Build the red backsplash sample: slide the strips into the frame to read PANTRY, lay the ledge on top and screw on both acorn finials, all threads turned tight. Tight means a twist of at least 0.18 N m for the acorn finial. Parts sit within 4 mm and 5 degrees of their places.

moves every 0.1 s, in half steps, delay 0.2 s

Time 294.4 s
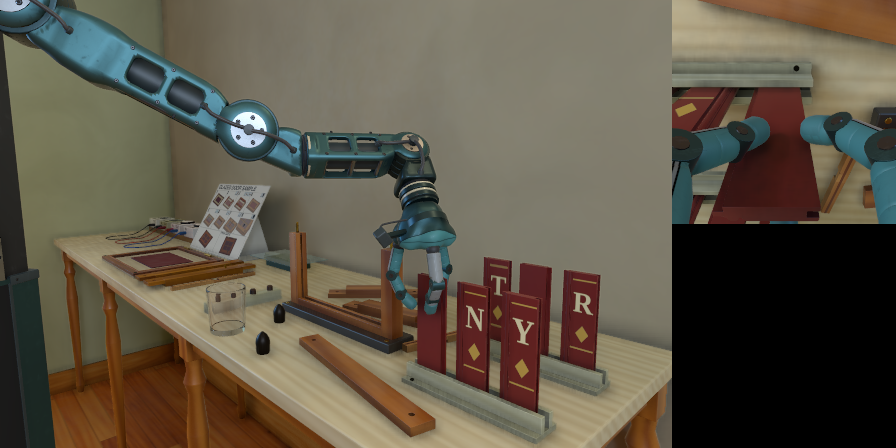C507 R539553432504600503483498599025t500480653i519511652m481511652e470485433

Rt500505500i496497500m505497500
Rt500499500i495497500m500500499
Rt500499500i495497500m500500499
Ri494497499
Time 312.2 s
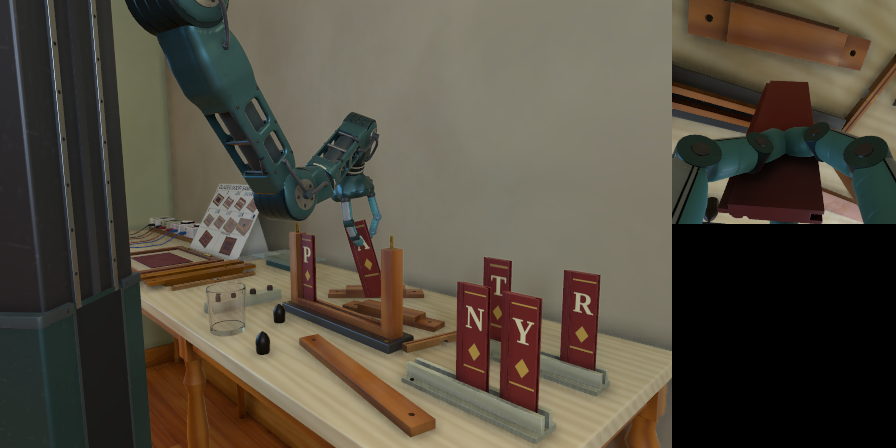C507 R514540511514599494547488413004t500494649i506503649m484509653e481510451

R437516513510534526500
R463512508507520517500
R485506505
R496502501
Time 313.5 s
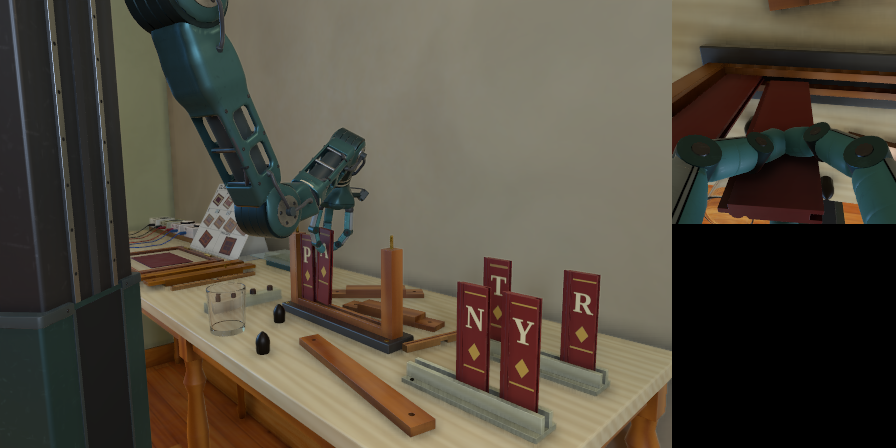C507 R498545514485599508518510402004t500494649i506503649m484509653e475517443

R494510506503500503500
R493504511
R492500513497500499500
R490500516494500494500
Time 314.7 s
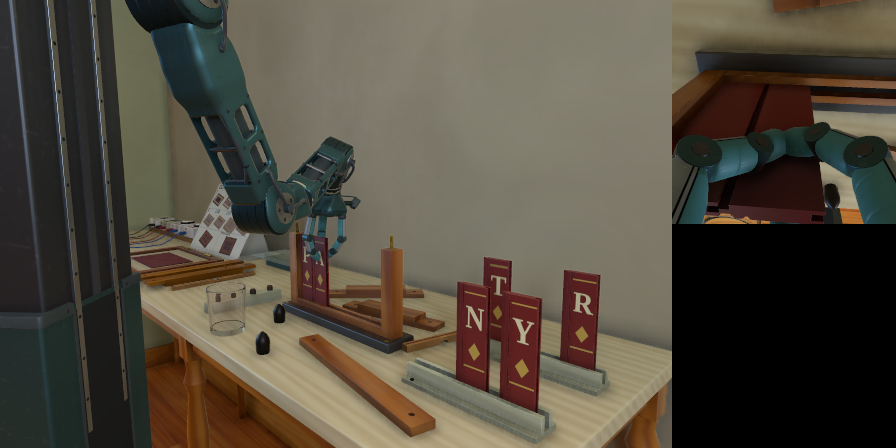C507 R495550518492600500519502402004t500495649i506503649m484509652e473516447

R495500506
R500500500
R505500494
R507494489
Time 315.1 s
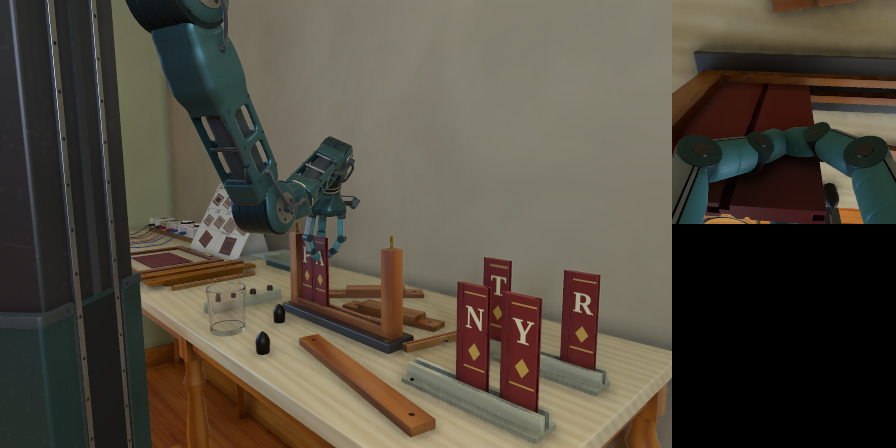C507 R495550518492600500519502402004t500495649i506503649m484509653e473515447

R510486486
R509476489
R508472491
R505474496
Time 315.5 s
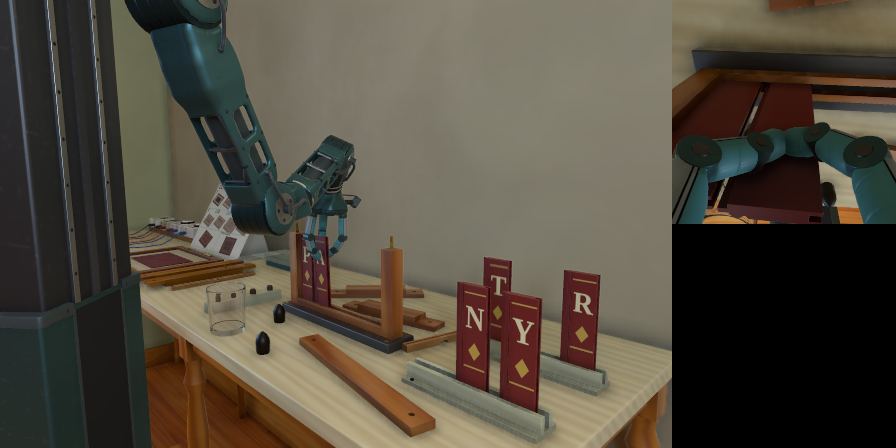C507 R496549517492600500519502402004t500495649i506503649m484509653e473516446

R503480497
R499488498498500501500
hold
hold
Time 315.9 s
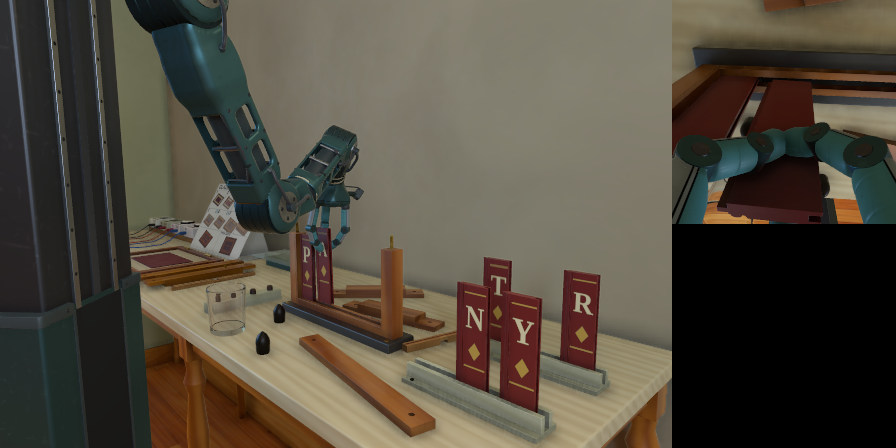C507 R497544516491600501519502402004t500494649i506503649m484509653e474515447

hold
R505504496506498505500
R508508493511498509500
R509514489514498512500
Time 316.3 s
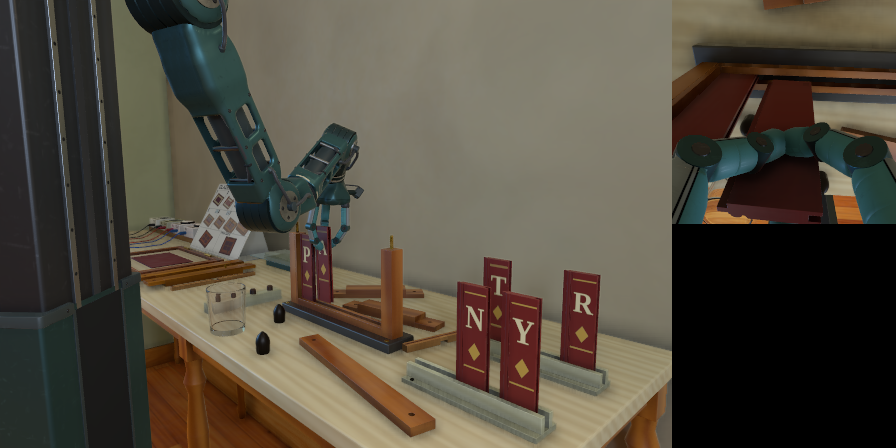C507 R497543515491600500519502402004t500494649i506503649m484509653e475515447

R509518489515498514500
R508524491514500512500
R503524495511500509500
R497516503
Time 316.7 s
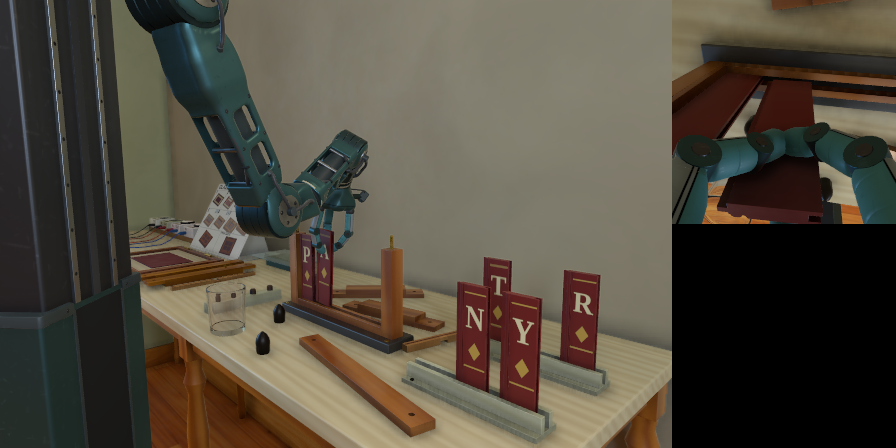C507 R498547514482598510520513403004t500494649i506503649m484509653e476517441

R493506511
R490502514497500497500
R490502514494500494500
R488502516491500490500
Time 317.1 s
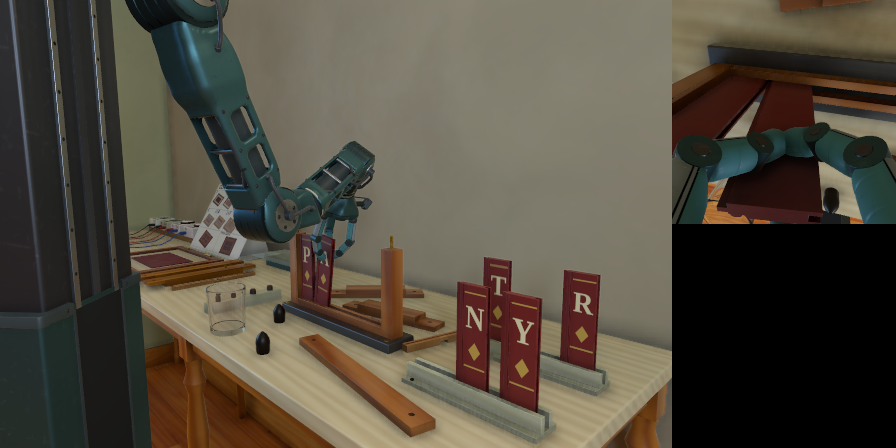C507 R498549515480597514520518404004t500494649i506503649m484509653e475518440

R485502517488500489500
R485502517486500490500
R486502515489500491500
hold
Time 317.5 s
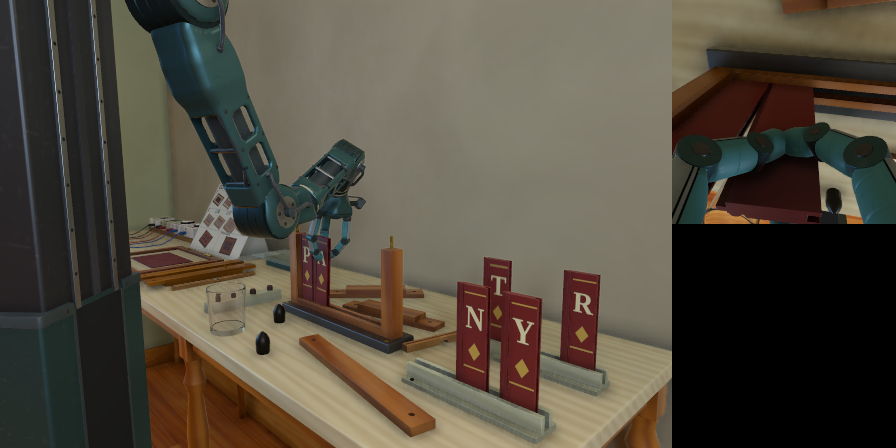C507 R496550518485599507520510403004t500494649i506503649m484509653e474517444

hold
R499500498500500500500
hold
Rt500522484i471483473m538478468
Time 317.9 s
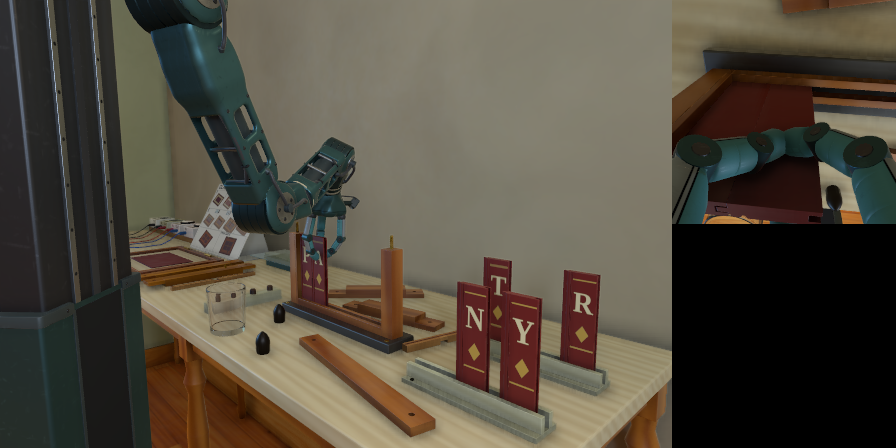C507 R494550519489599502521504402004t500494649i506503649m484509653e473516447

Rt500513490i480488483m530483478
Rt500495499i499500497m511494493
Rt500482503i514508503m496502499
Rt500481504i516509504m494504500
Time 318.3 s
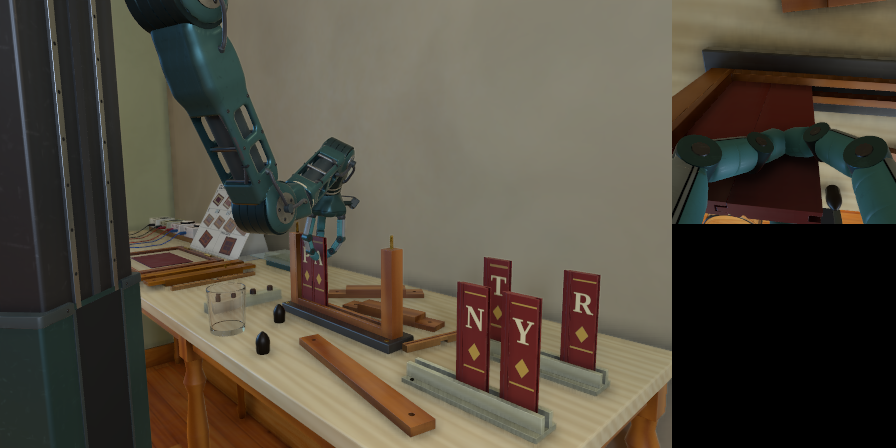C507 R494550519490599502521504402004t500494649i506503649m484509653e473516447

Rt500483504i517510504m493504500
R500500500t500493502i509505502m495503501
Rt500499500i503501500m499501500
R500498500t500502500
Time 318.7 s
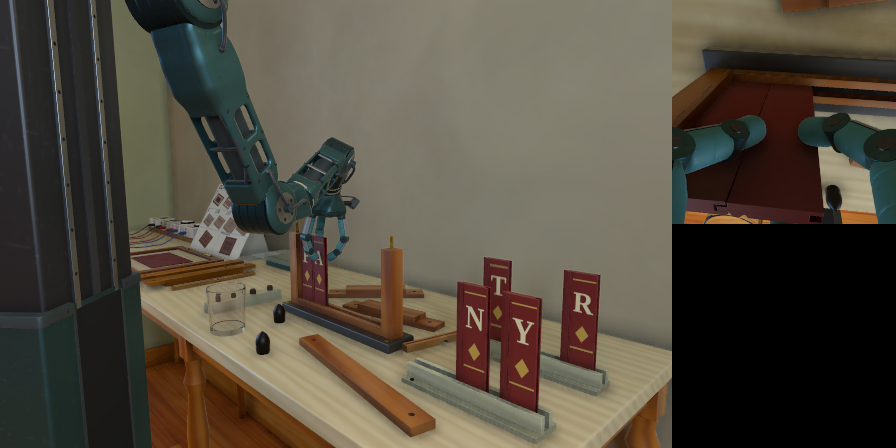C507 R494550519490599502521504402032t500475652i520511652m479512652e473516447

R500488500i499499500
R500472500t500501500
R502444499t500499500
R506422494500502500500t500499500
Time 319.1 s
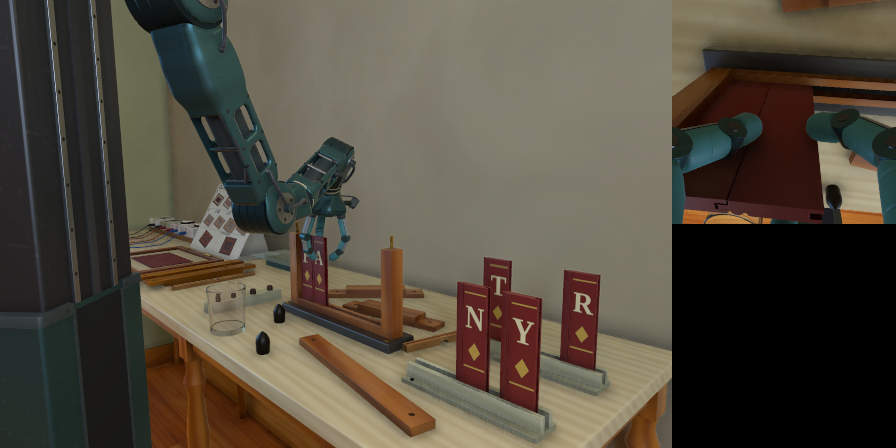C507 R494549519490599502521504402035t500474653i523513652m477513652e473515447

R527416466501508502500
R550426432501514502500i501500500
R565446406503520501500
R570462390503524501500
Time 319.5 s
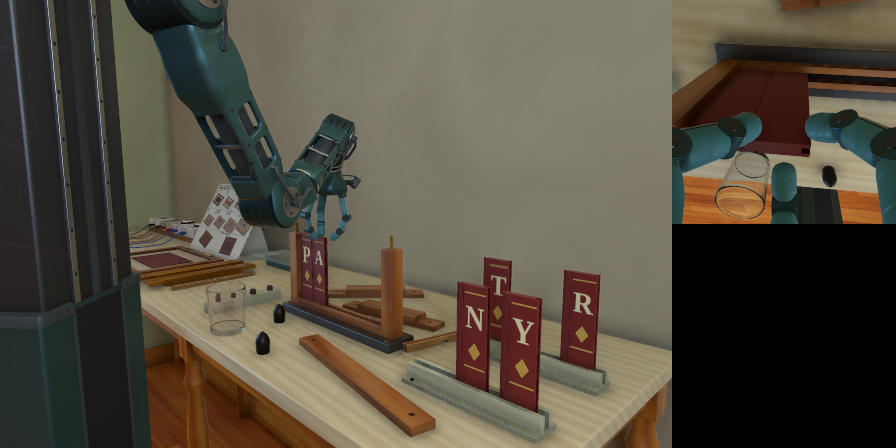C507 R496536517490599503519505402035t500474653i522513653m477513652e476513450

R568474384501528502500
R568478382501532502500
R566484383500534500500
R566488383499534498500
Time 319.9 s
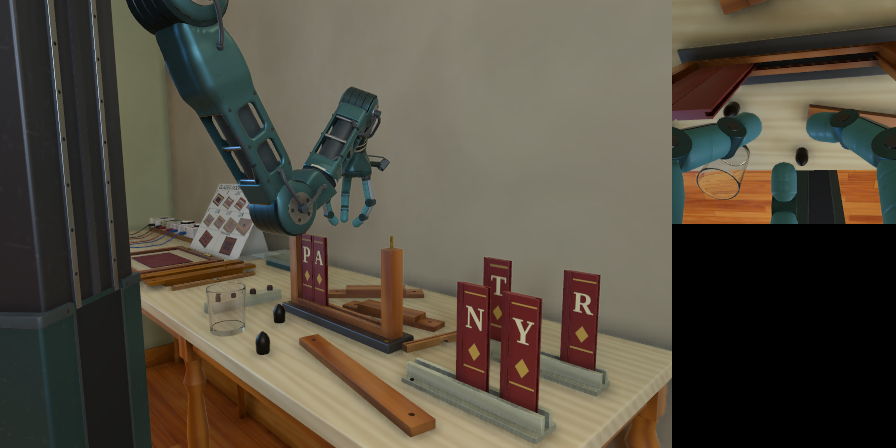C507 R509526496489599507502507400036t500474653i523513653m478513652e482515440

R565498381499536496500
R567506380499538496500
R567514380495538497500
R565518381492538496500
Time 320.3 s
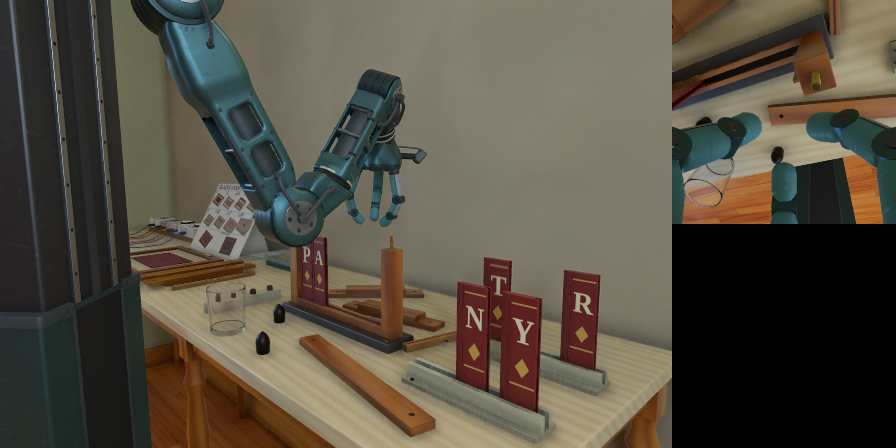C507 R523524472492599510478509403036t500474653i523513653m478513652e485518428

R563520382492540496500
R562522384492540496500
R562524382492540496500
R560526385492540494500
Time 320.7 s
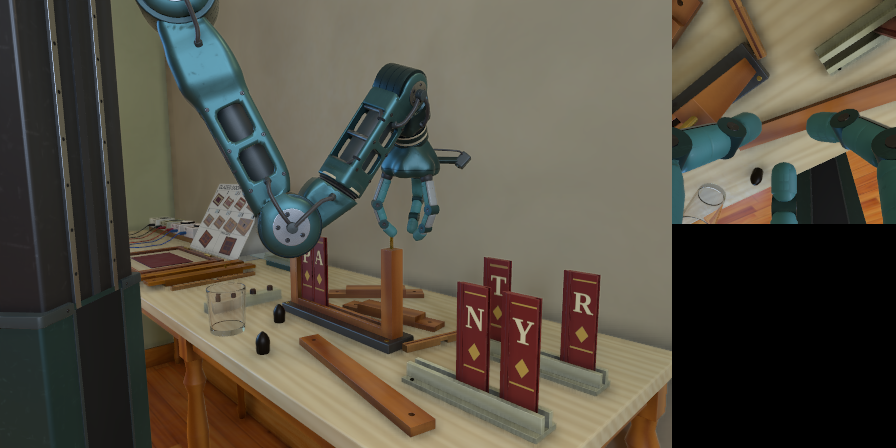C507 R536527448497600509453507412036t500474653i523513653m478513652e485519418

R553528395494536494500
R546528412496530495500
R534524441497520497500
R521516466497512497500
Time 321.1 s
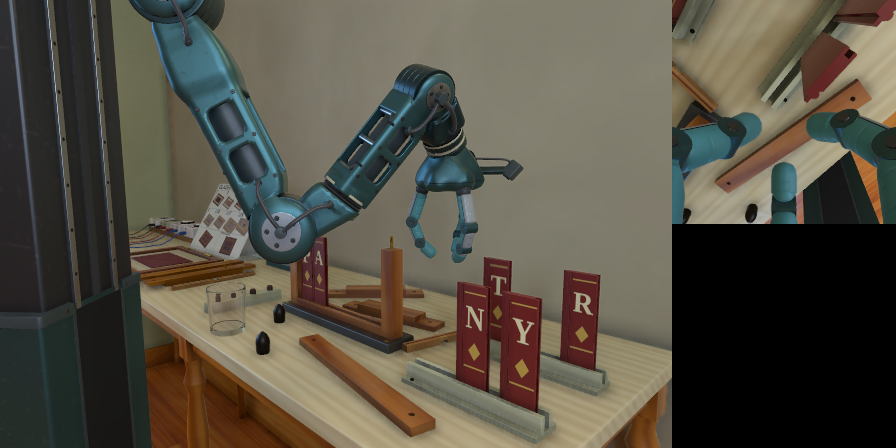C507 R548532424502600505430505428036t500474653i523513653m478513652e485520410

R510508484
hold
hold
hold
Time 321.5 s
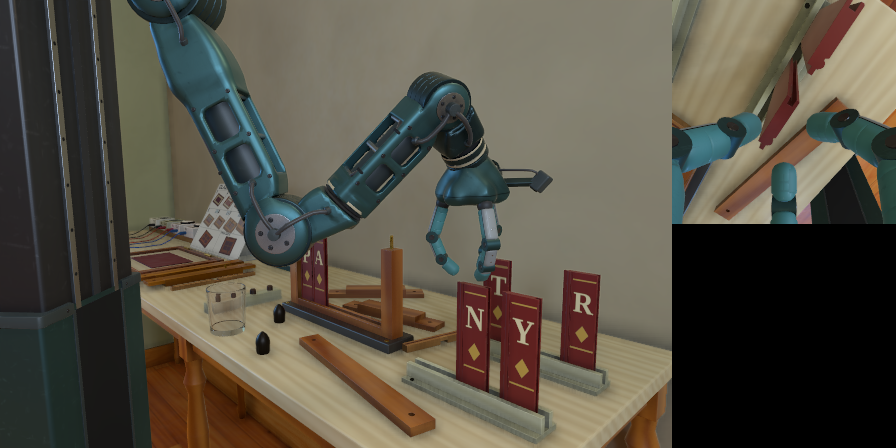C507 R552536415504600504424505436036t500474653i523513653m478513652e485520407

R501510502500502500500
R501522502
R499540503
R499554503
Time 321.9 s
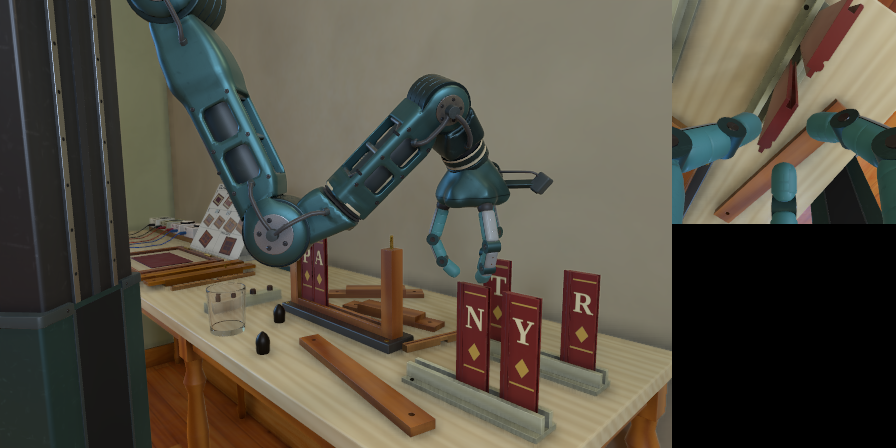C507 R553537415504600504423506436036t500474653i523513653m478513652e485520407

R500562500
R500558500
R500544500
R500530500
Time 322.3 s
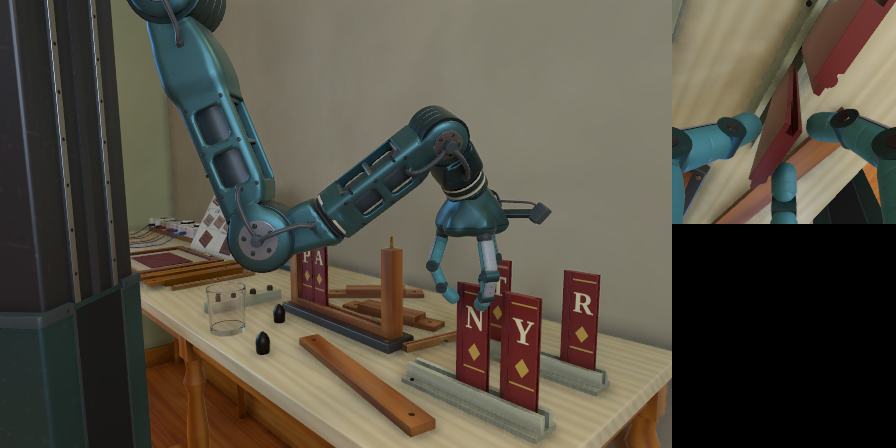C507 R552549415504600503423505436036t500474653i523513653m478513652e478522408

R500514500
hold
hold
Rt500503500i497498500m502499500
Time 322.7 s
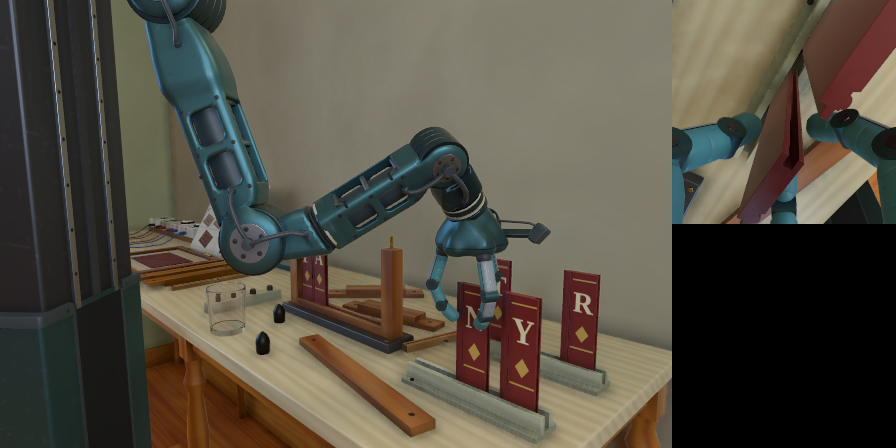C507 R553553415504600503423505436036t500474653i523513653m478513652e476523408

R500500500t500505500i495497500m504498500
Rt500505500
Rt500505500i495497500m504498500
Rt500505500i495497500m504498500
Rt500505500i495497500m504498500
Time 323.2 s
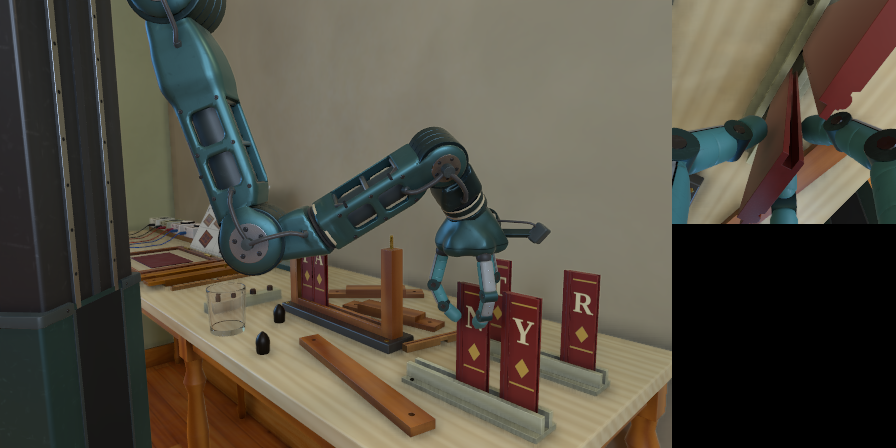C507 R553553415504600503423505436027t500478653i519511653m481511652e476523408

Rt500505500i495497500m504498500
Rt500501500i495497500m504498500
Ri500500499m504498500
Rm505497500
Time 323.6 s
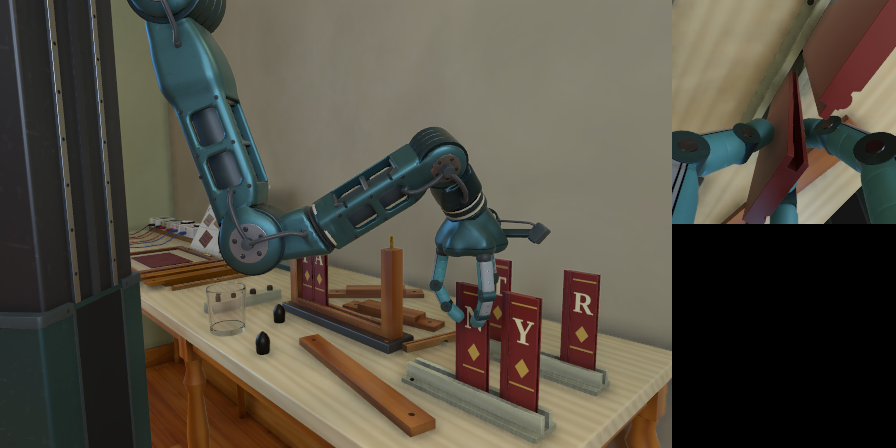C507 R552553415504600503423505436017t500483653i514508653m484509653e476523408

Rm505497500
Rm505497499
Rm506497499
Rt500514494i486492493m515491491
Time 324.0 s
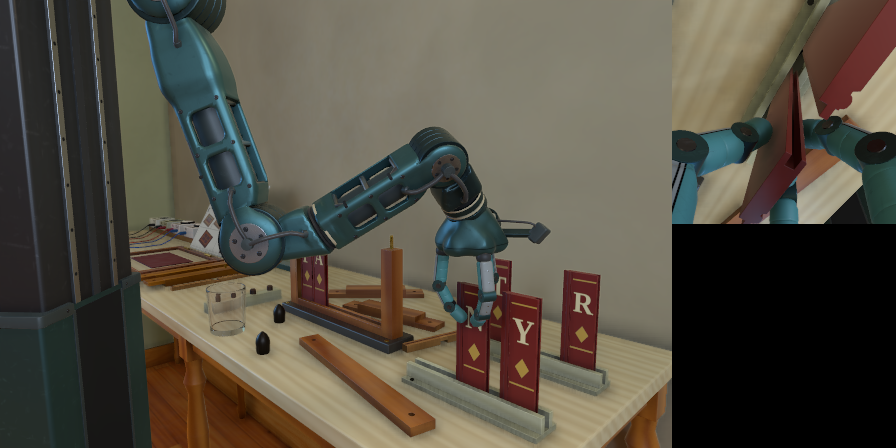C507 R552553415504600503423505436015t500482653i514508652m488507653e476523408

Rt500526485i473484480m528484478
Rt500534477i466480470m535480465
Rt500535476i473484476m531482470
Rt500535477i476485479m529482472
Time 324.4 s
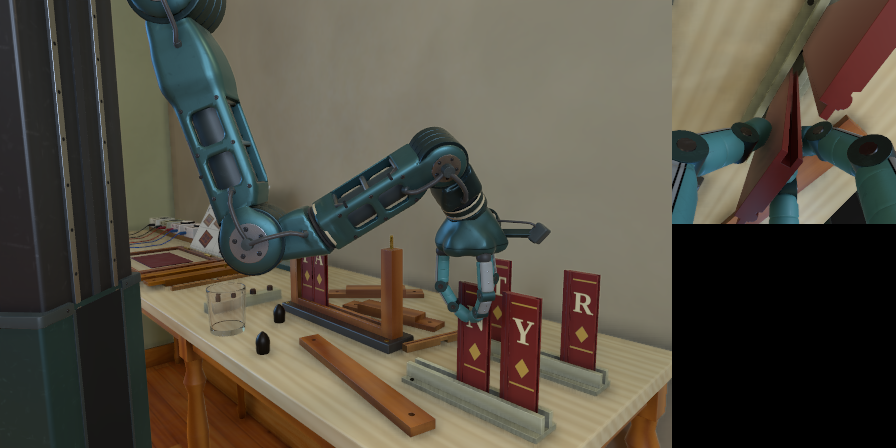C507 R553553415504600503423505436005t500482653i506504648m494503651e476523408

Ri476485479m529482472
Ri476485479m528482472
Ri477484480m528481473
R500498500i477484480m528481473
R500486500i477484480m527481473
R501472502i477484480m527480473
R499454504499496498500t500535476i478483480m527480473
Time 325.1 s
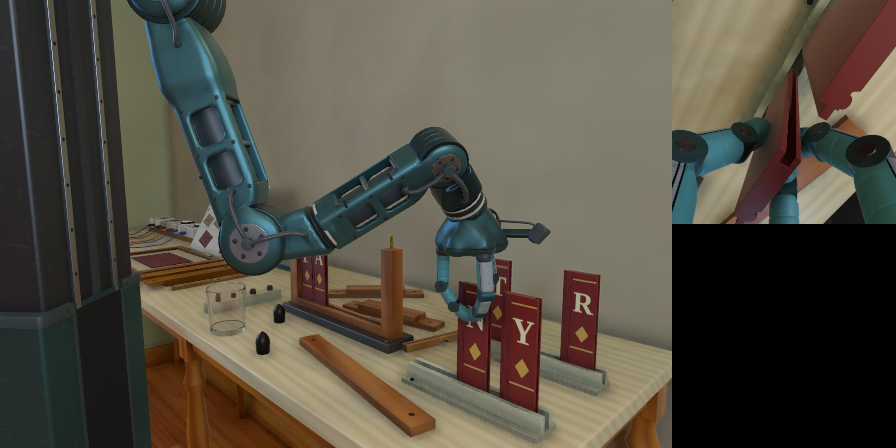C507 R552553415504600503423505436004t500482653i506503648m495503650e476523408

R495442510496488495500i478483480m527479473
R491448524489468485500i478483480m526479473
R484464534479450473500i479483480m526479473
R480478538470438465500i479483480m526479473
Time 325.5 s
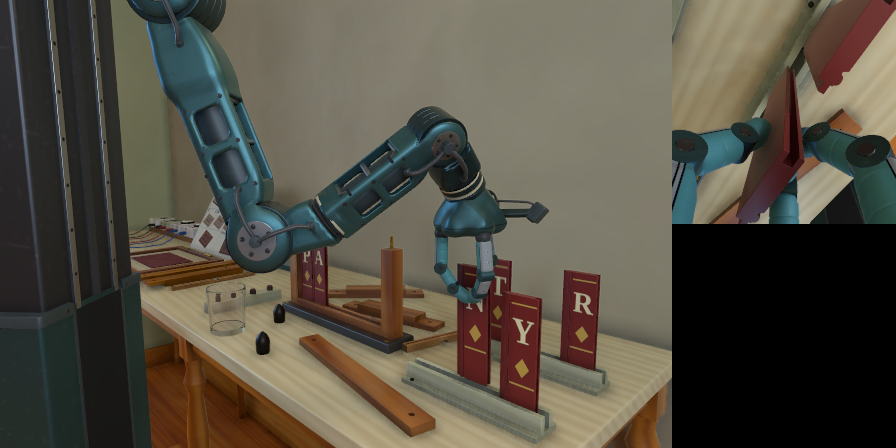C507 R552543417507600502427506432004t500482653i506503648m495503650e479522409

R482482537465436461500i479482481m526479473
R485484534462436459500i479482481m525478474
R487486531462438459500i480482482m525478474
R488488529460438460500t500536476i480482482m525478474
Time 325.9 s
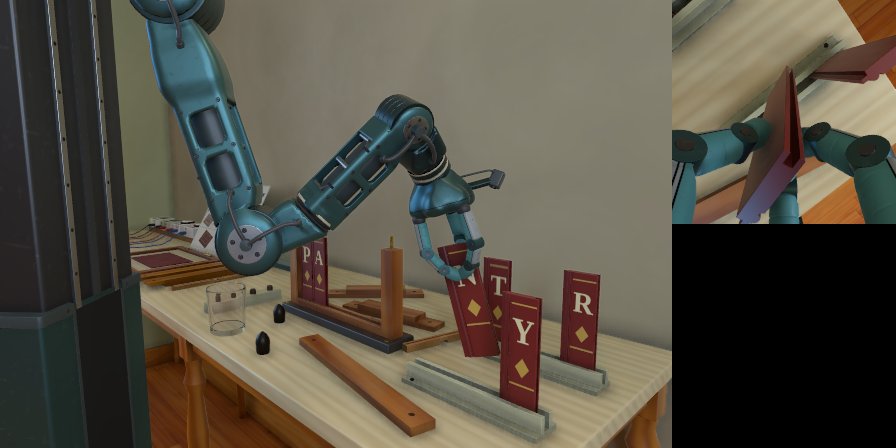C507 R549538424534593488464501407004t500482653i506503648m495503650e470524412

R488488529458438461500i480482482m525478474
R488486529459438463500t500536475i481482482m524478474
R488486529459438463500i481482482m524478474
R488486529457438463500i481482482m524477474
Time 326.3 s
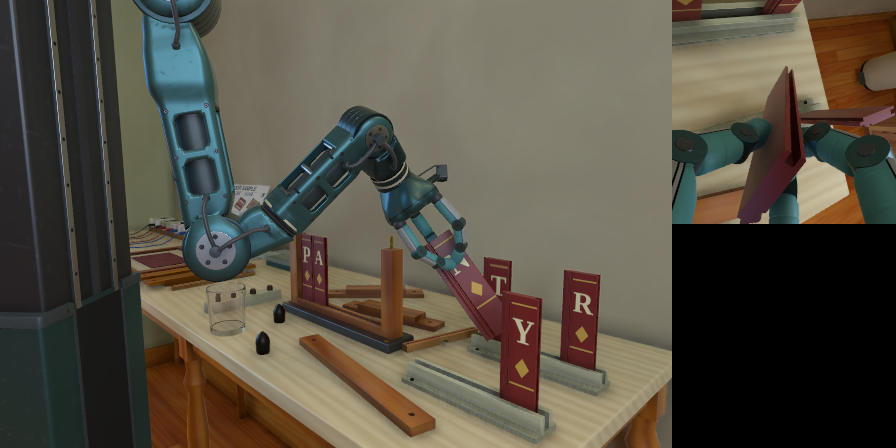C507 R548536429560578485500481402004t500482653i506503648m495503650e460526412

R488486529455438462500i482482483m524477475
R489484531455438464500i482482483m523477475
R487484533455438464500i482482483m523477475
R487484533454438466500i483482484m523477475
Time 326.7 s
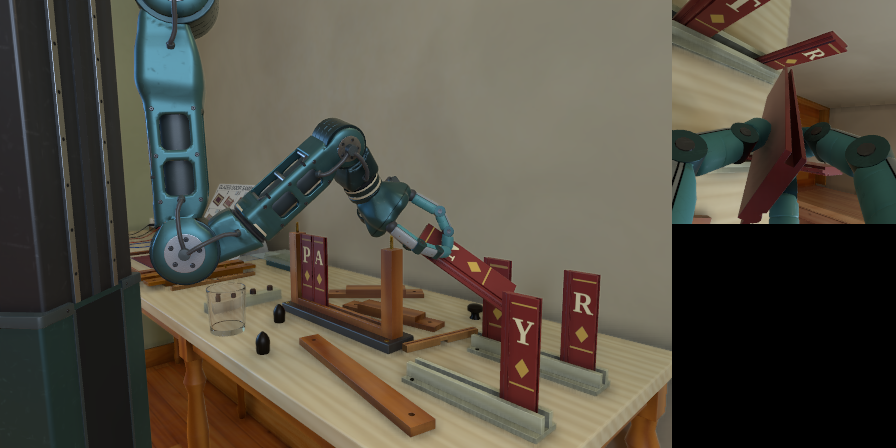C507 R546532436585553498533444424004t500482653i506503648m495503650e448526410

R488484535452438467500i483482484m523477475
R489484537452438469500t500536474i484482484m523477475
R489484539452438469500i484482484m522476475
R490484541451438471500i484482485m522476476
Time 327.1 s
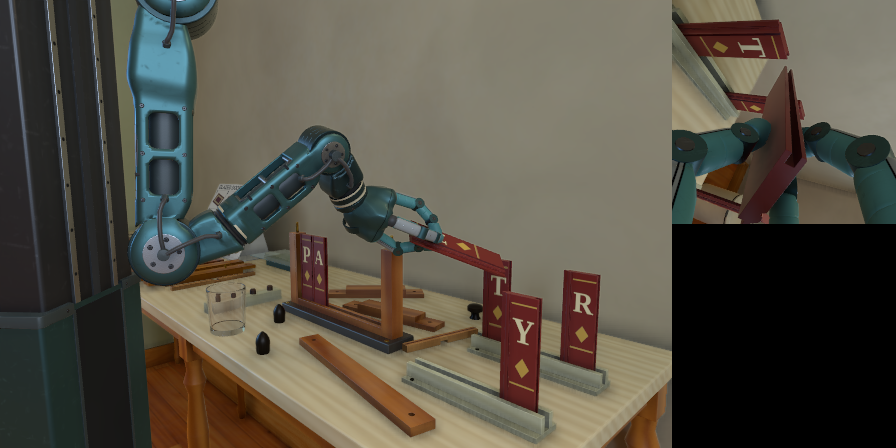C507 R544528443591537519542419459004t500482653i506503648m495503650e444526408

R490484543451436471500i485482485m522476476
R489484545452436473500i485481485m522476476
R487484546450436474500i485481485m521476476
R488484548450436476500i486481486m521476476
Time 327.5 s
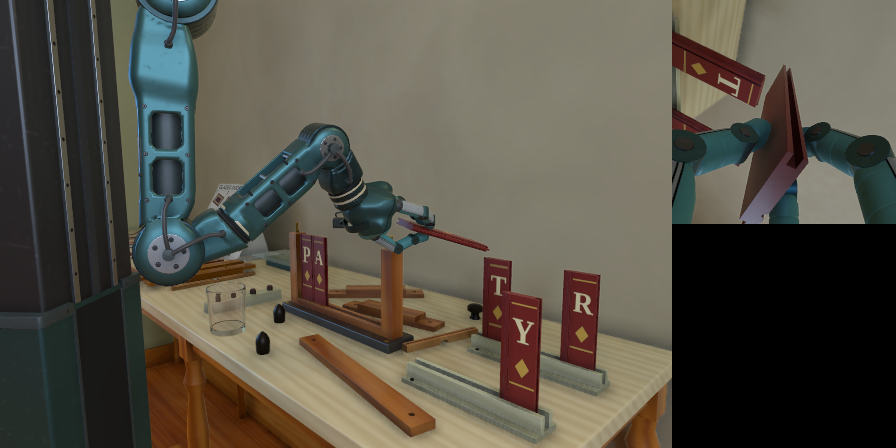C507 R541524453580530551528405512004t500482652i506503648m495503650e448526409

R486484548453434477500t500537474i486481486m521476476
R485486551453434477500i486481486m521475477
R481486552452434475500i487481487m520475477
R478490551454432475500i487481487m520475477
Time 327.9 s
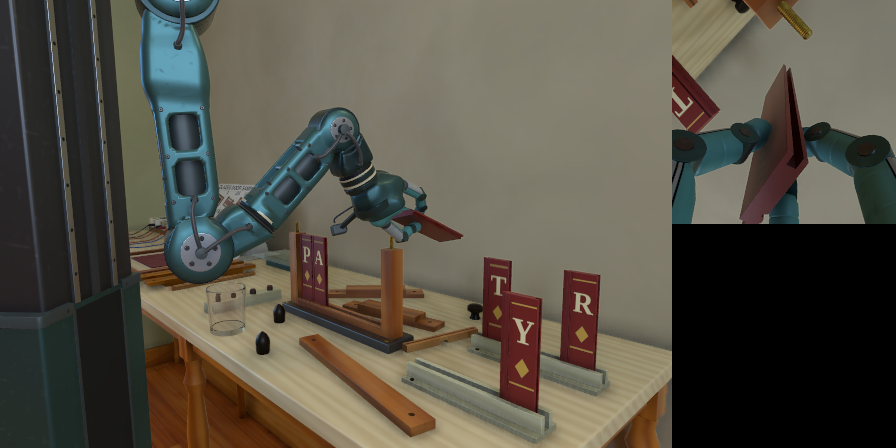C507 R538522462561538569502412547004t500482652i506503648m495503650e456526412

R476494550455432476500i487481487m520475477
R473500548457432476500i488481487m520475477
R469504548459432475500i488481487m519475477
R466512546458432473500i489481488m519475478
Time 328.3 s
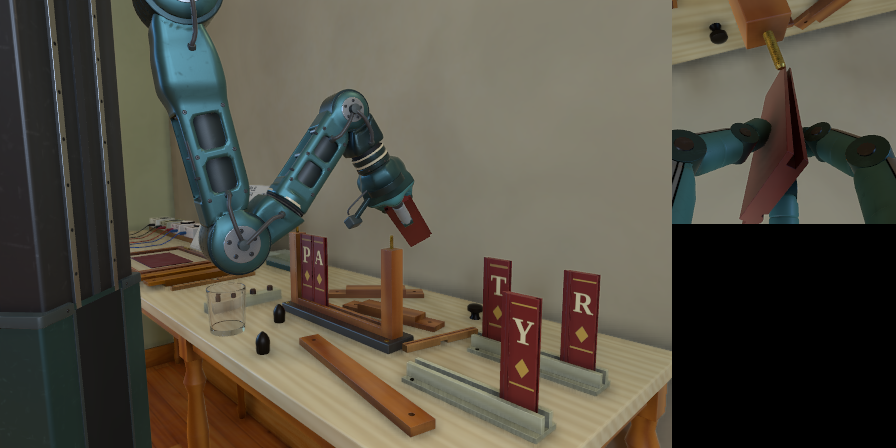C507 R533520473533555577461434564004t500482652i506503648m495503650e467525419

R464516545460430473500t499537473i489481488m519475478
R461524542460430473500i489481488m519475478
R461528542463430474500i489480488m519475478
R459530542463430474500i490480488m519475478
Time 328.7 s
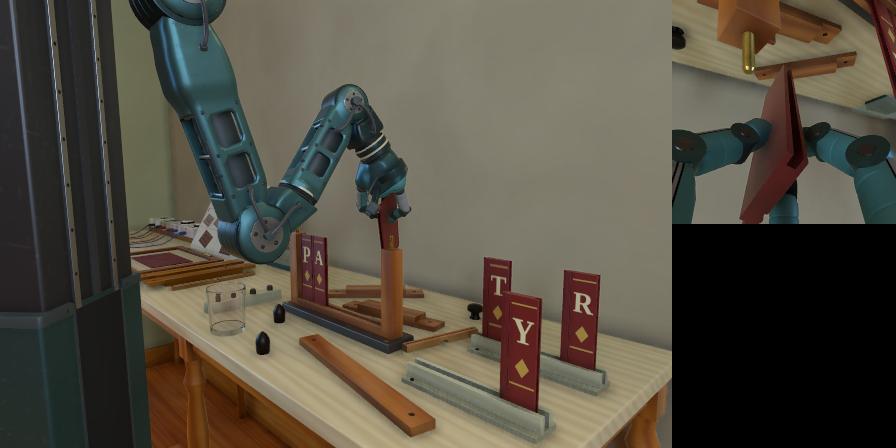C507 R526523483509573568423462551004t500482652i506503648m495503650e472523426

R459532542463430474500t499537473i490480488m519475478
R454536542464430473500i490480488m519475478
R454538542464430473500t499537473i490480489m519475479
R452538542464428473500t499537473i491480489m519475479
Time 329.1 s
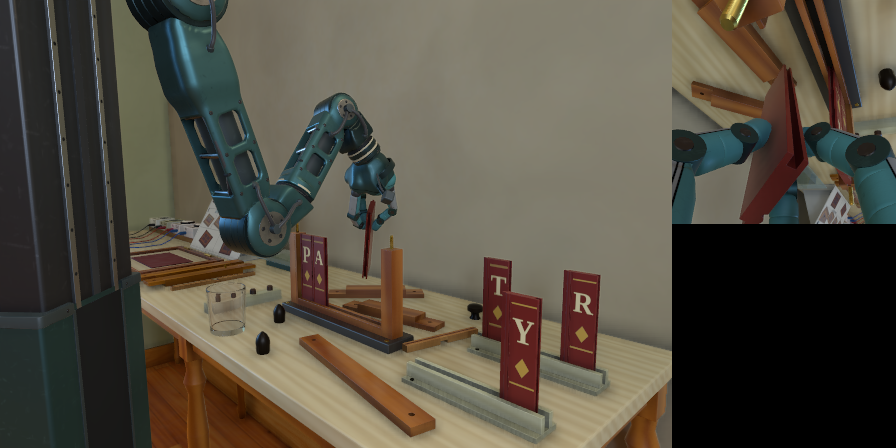C507 R516531492494591542401490507004t500482652i506503648m495503650e470521433

R452536542466430473500i491480489m519475479
R456536539469436476500t499537472i491479488m519475478
R462532533475446481500t499537472i491479488m519475478
R471522522483462486500i491479489m519475479
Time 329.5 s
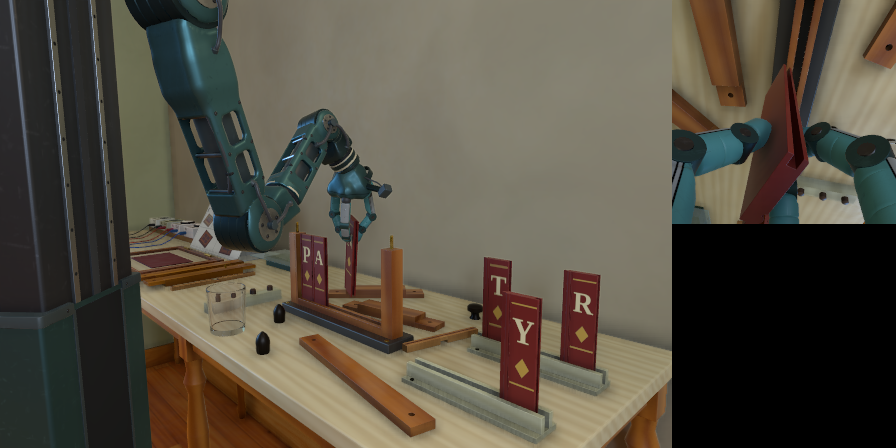C507 R507539500498599515409504458004t500482652i506503648m495503650e466521438

R481512514491476492500t499537473i491479489m519475479
Rt499537473i491479489m519475479
R498502501t499537473i491479489m519475479
Rt499538473i491479489m519475479
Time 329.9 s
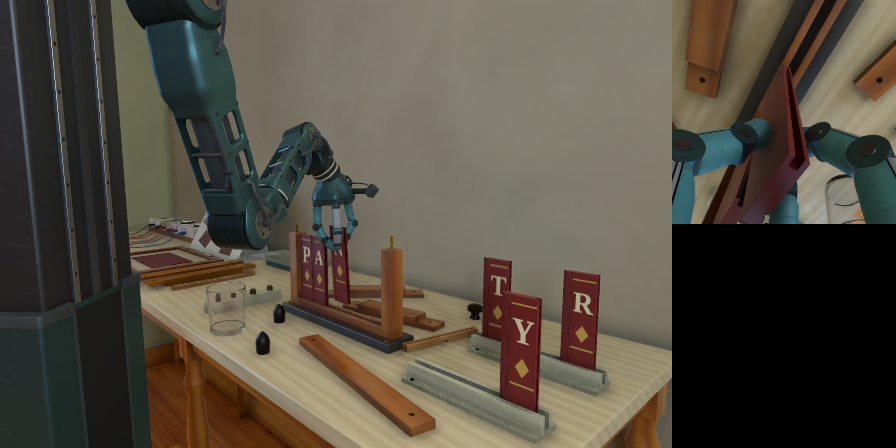C507 R502543504504600504422505437004t500482652i506503648m495503650e464521439

R500500500500500500500t499538473i491479489m519475479
Rt499538472i491479489m519475478
R500500500t499538472i491479489m519475478
R503504497500500508500t499538472i491479489m519475479
R506508494500498515500t499538472i491479489m519475479
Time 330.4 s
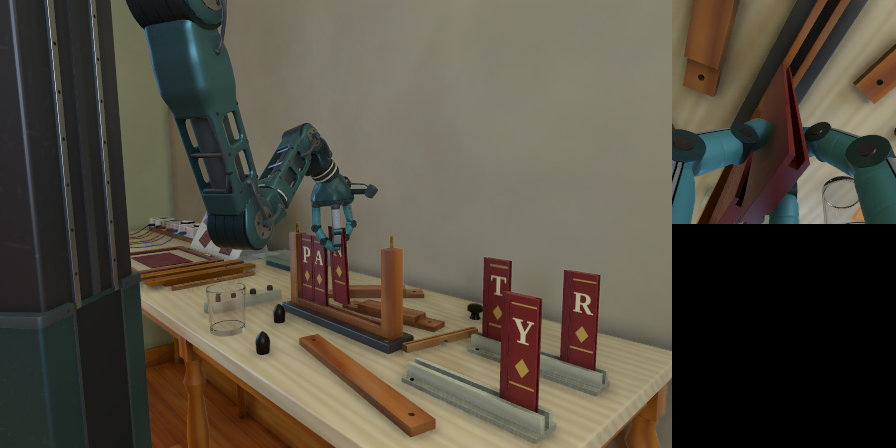C507 R502543504504600503423505436004t500482652i506504648m495503650e464521439

R508514493503498518500t499538472i491479489m519475479
R508520493505498517500t499538472i491479489m519475479
R506524494507498515500t499538472i491479489m519475479
R503524497507500510500t499538472i492479489m519475479
